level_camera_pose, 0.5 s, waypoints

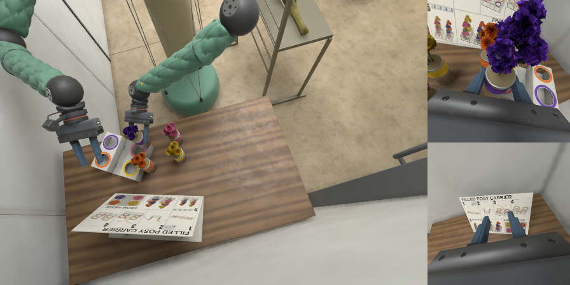R -417 638 162, 15 57 -80, -98 0 -19, 39. L -398 915 327, -14 53 -84, -99 0 16, 53. Base. Camera 1059, -7 95 31, 100 7 0
R396660291515557420402500481039 L401729332486553416401500516053 B500500500

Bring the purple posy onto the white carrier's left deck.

R396659291515558420402500482039 L401740332487553416401500515044
